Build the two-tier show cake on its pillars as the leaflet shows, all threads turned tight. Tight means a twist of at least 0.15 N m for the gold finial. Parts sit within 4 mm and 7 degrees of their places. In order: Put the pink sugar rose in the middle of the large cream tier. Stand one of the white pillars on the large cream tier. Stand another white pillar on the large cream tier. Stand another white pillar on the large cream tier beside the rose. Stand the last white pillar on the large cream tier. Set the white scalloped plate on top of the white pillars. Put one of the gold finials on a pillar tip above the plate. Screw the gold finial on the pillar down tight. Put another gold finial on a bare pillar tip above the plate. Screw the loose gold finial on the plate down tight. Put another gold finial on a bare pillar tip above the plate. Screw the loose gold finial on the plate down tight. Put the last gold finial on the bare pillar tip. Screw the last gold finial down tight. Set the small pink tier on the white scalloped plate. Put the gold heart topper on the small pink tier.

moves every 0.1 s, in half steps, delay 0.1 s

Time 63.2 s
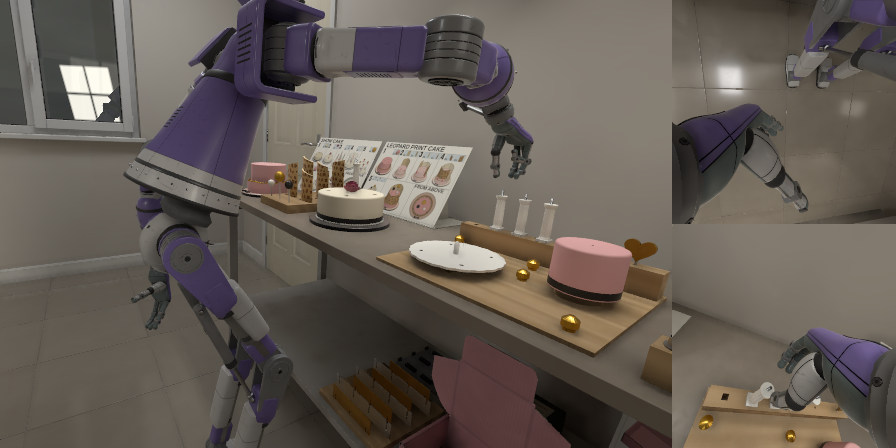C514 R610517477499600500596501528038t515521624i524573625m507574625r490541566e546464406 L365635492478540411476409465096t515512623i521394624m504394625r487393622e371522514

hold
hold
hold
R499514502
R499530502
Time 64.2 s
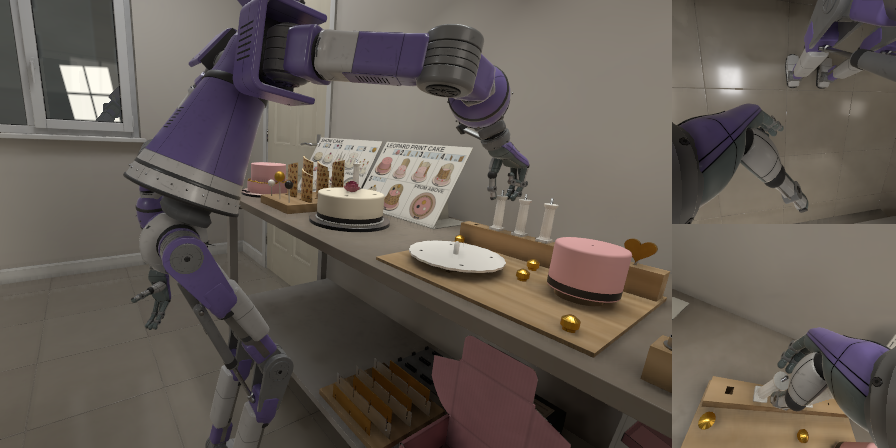C514 R610532477500600500596500528038t515521624i524573625m507574625r490541566e546468408 L365635492478540411476409465096t515512623i521394624m504394625r487393622e371522514

R500522500
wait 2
R500500500
hold
Rt500503500i500498500m500497500
Rt500505500i500496500m500495500
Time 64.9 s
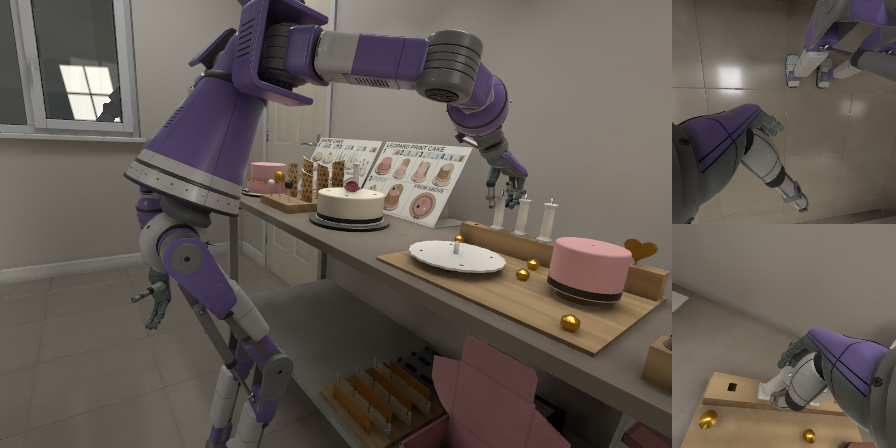C514 R610535477500600500596500528037t515521624i524573625m507574625r490541566e546470408 L365635492478540411476409465096t515512623i521394624m504394625r487393622e371522514

Rt500505500m500495500
Rt500504500i500496500m500495500
Rt500504500i500496500m500495500
Rt500504500m500495500
Rt500504500i500496500m500494500
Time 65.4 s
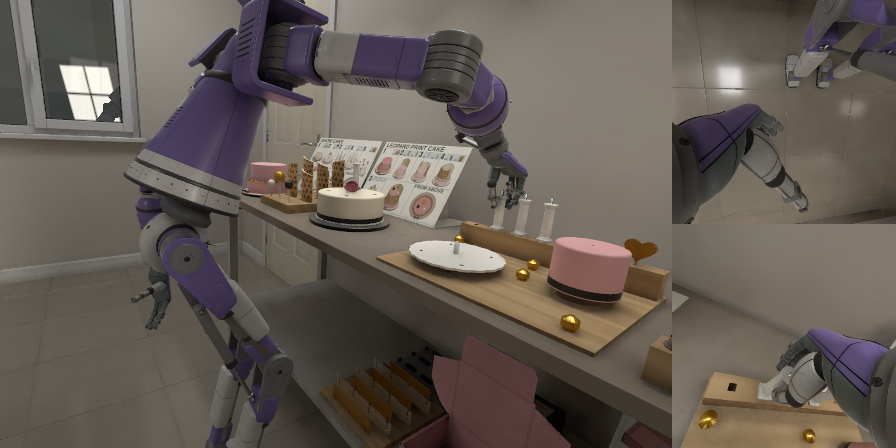C514 R610535477500600500596500528022t515528624i524566625m507565626r490541566e546470408 L365635492478540411476409465096t515512623i521394624m504394625r487393622e371522514

Rt500504500i500496500m500494500
Rt500504500i500496500m500494500
Rt500499500i500496500m500499499
Ri500496500
Ri500496500
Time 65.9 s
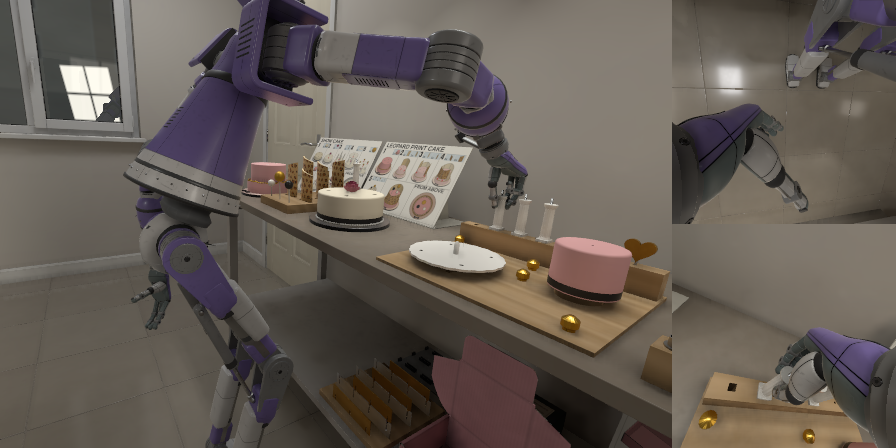C514 R610535477500600500596500528017t515529625i524560625m507561625r490541566e546470408 L365635492478540411476409465096t515512623i521394624m504394625r487393622e371522514

Ri499496500
Rt500502500i499499500
Rt500507499m499498500
Rt501509498i500499499m499497499r500500497
R500496500t501507498i500498499
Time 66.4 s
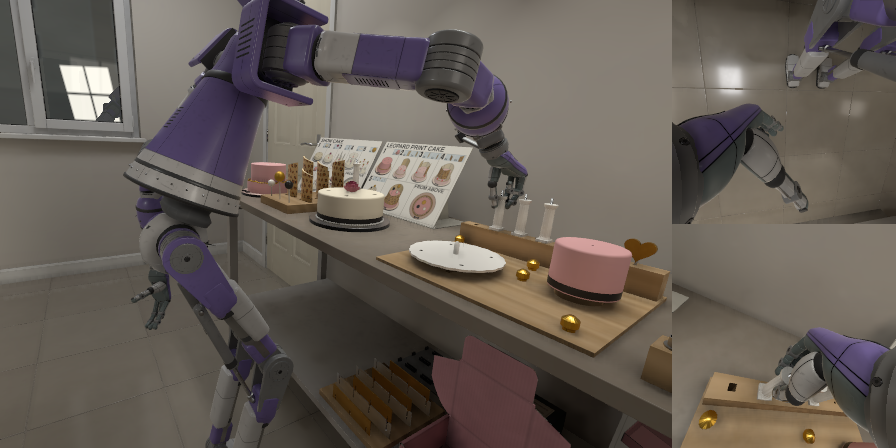C514 R610535477500600500596500528015t515530625i524559626m506561625r490541565e546470408 L365635492478540411476409465096t515512623i521394624m504394625r487393622e371522514

R500480500i499496498r500500497
R500458500t500507498m500496498r500500497
R500440500m500497499
R500432500r500500497
R499416502r500501497e499468494
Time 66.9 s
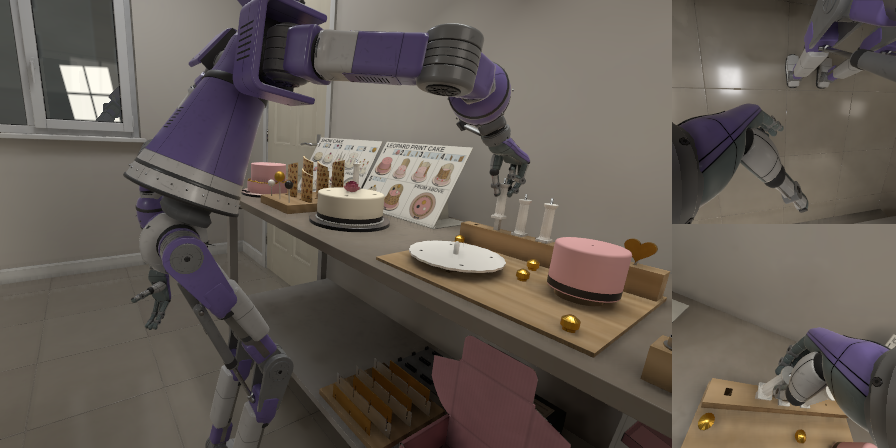C514 R610526477500600500596500528014t515531624i523559625m506560625r490541561e546467407 L365635492478540411476409465096t515512623i521394624m504394625r487393622e371522514

R499400502
R499380502
R495370504r500501498
R476374516500490500500t501508498i500496499m500496498
R449390532500480500500t501509498i499495499e500462504
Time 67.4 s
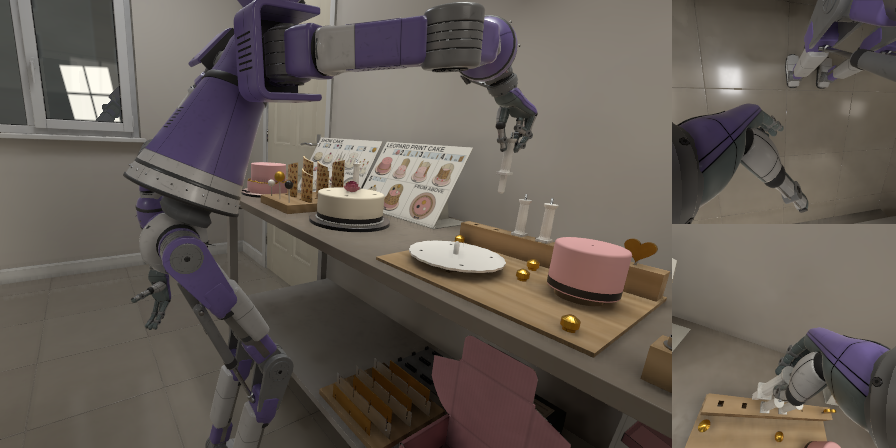C514 R609496478500600500596500529014t515531624i523559625m506560625r490542557e546459407 L365635492478540411476409465096t515512623i521394624m504394625r487393622e371522514

R416430552499468502500t501510498m500495498r500501499
R396468565497460501500t501511497i499494498
R387490571500456500500
R381498574500454500500
R380502576501454503500e510492522
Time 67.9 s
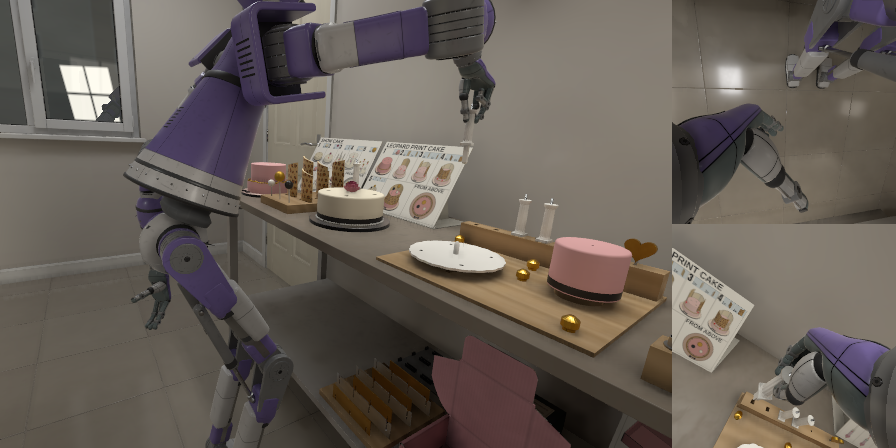C514 R584483493501600500581499558013t515531624i524559625m506560625r490543556e546454408 L365635492478540411476409465096t515512623i521394624m504394625r487393622e371522514

R382502577501454503500e512486533
R386502578501454503500e516490543
R384504581499452502500e520490559
R387504580499454502500e520490566
R388500581502454501500e517488574
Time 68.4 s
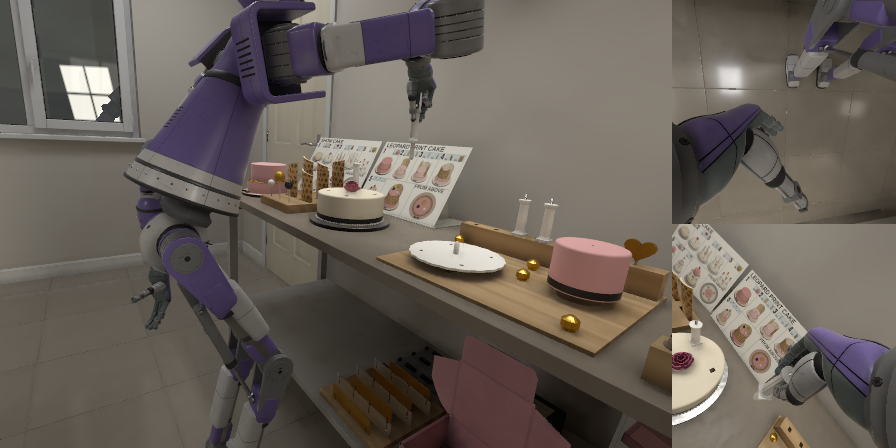C514 R553483514501600499549501587013t515531624i524559625m506560625r490543556e550451418 L365635492478540411476409465096t515512623i521394624m504394625r487393622e371522514

R388500581502456501500
R388500579502456501500
R383500575501454503500
R382502568501454503500e497490597
R376508564502456501500
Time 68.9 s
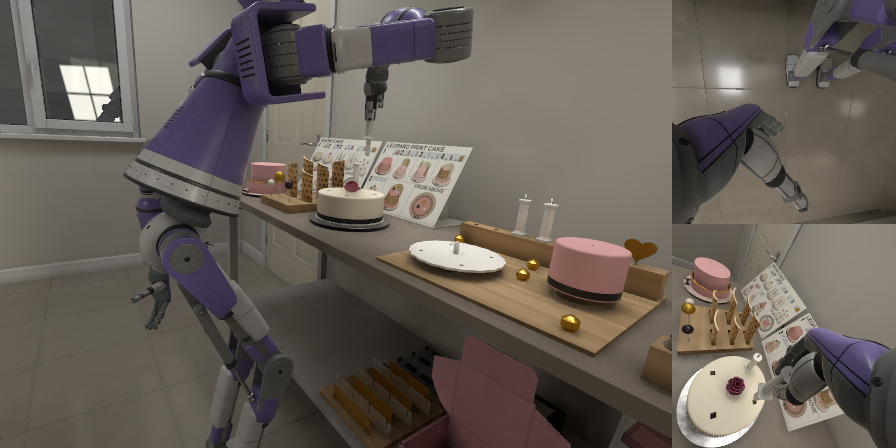C514 R519483537500600499505501600013t515531624i524559625m506560625r490543556e553448447 L365635492478540411476409465096t515512623i521394624m504394625r487393622e371522514

R384520555502460501500
R408546542500468500500
R435568528500476500500
R464588516502486501500
R487592506e502550508
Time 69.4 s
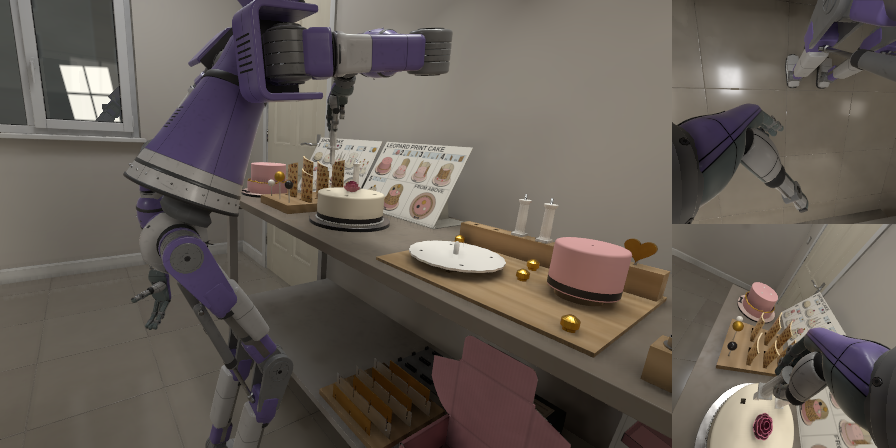C514 R497495546501600499479501598013t515531624i524559625m506560625r490543556e550452464 L365635492478540411476409465096t515512623i521394624m504394625r487393622e371522514

R497580501
R500558500
R501532498500500500500
hold
hold
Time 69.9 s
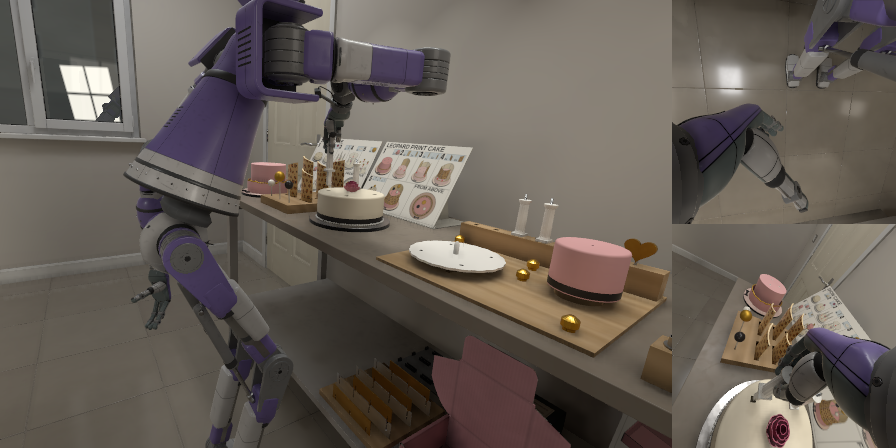C514 R497510547500600500478500598013t515531624i524559625m506560625r490543556e550462465 L365635492478540411476409465096t515512623i521394624m504394625r487393622e371522514

hold
R501506503497502501500
R501514506497506501500
R501518503
R500518500
R500520500
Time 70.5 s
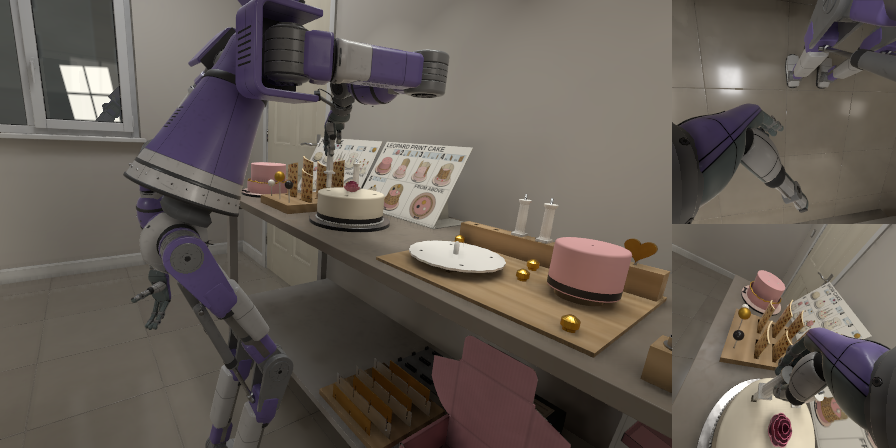C514 R497513547500600498481502598013t515531624i524559625m506560625r490543556e550463466 L365635492478540411476409466096t515512623i521394624m504394625r487393622e371522514

R500526500
R498536499
R500544500
R500542500
R500536500e499516502
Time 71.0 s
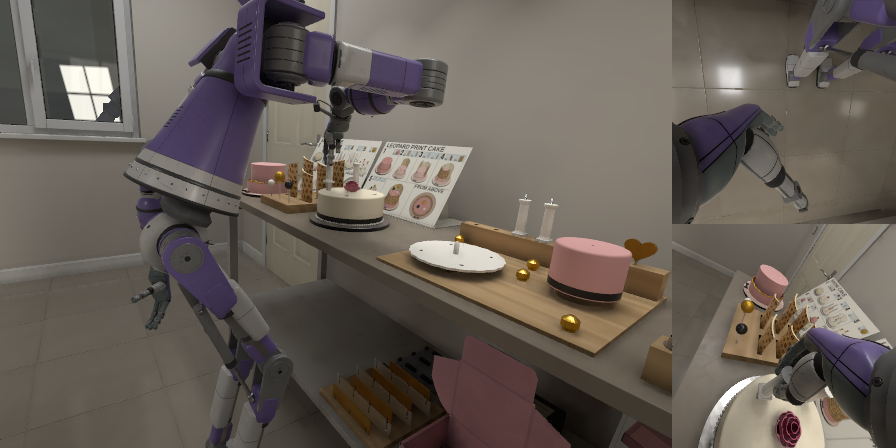C514 R497521547500600498480502598013t515531624i524559625m506560625r490543556e550469466 L365635492478540411476409465096t515512623i521394624m504394625r487393622e371522514

R500520500
hold
hold
hold
Rt500507498i499496499m500496498
Rt500503500i500499500m500499500
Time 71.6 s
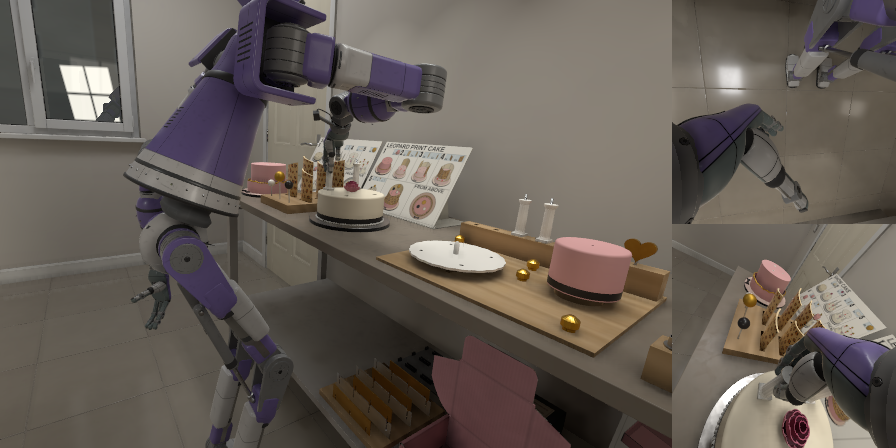C514 R497526547500600499480501598013t515531624i524559625m506560625r490543556e550471466 L365635492478540411476409465096t515512623i521394624m504394625r487393622e371522514

Rt500499500i500501500m500501500
Rt500499500i500501500m500501500
Rt500498500i500502500m500502500
Rt500498500i500503500m500503500
Rt500495500i500507500m500506500r500499502
Rt501491500i500511500m500510500r500499505
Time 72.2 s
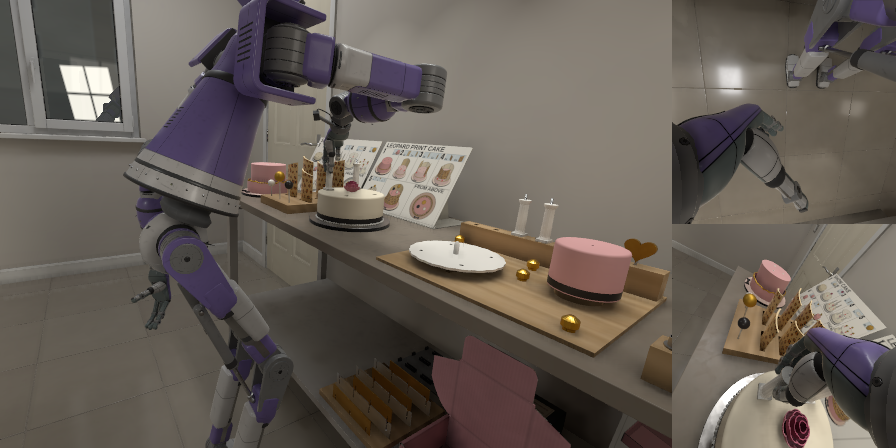C514 R497526547500600499480501598019t514528625i524561625m506563625r490543556e550471466 L365635492478540411476409465096t515512623i521394624m504394625r487393622e371522514

Rt501493500i500510500m500509500r500499505
Rr500499505
Rr500499505
Rr500499504
R500498500r500499503
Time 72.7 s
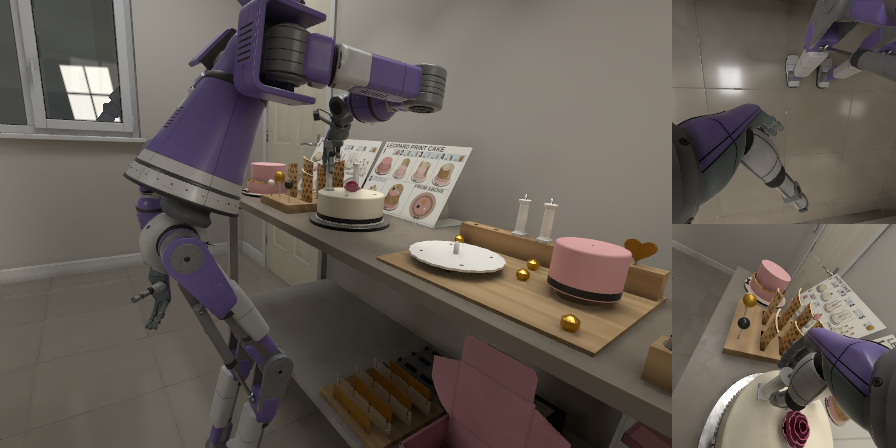C514 R497526547500600499480501598038t515520625i524573625m506573625r490541563e550471466 L365635492478540411476409465096t515512623i521394624m504394625r487393622e371522514

R500482500
R500460500
R500444500
R503436499
R514434492500506500500
